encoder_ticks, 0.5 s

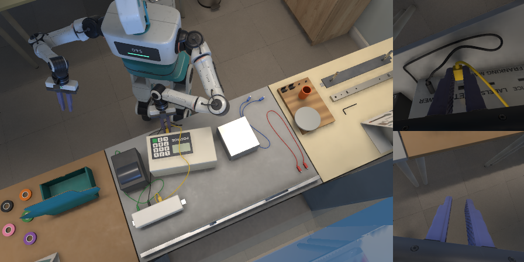R joints 38 68 -22 137 -114 105 40, 409 -332 210, 42 -11 -90, 13 -97 18, 24. L joints 79 36 -106 134 -132 94 123, 367 153 56, 39 15 -91, -36 93 0, 16. Torso joints 358. Base. Camera 832 436 1458, -33 -9 -94, -21 98 -1
2483,2824,1795,3606,747,3241,2500,24,2950,2453,845,3572,542,3120,3452,16,358,0,0,2048

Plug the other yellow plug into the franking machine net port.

2483,2824,1795,3606,747,3241,2500,24,2951,2456,837,3562,521,3119,3444,9,358,0,0,2048
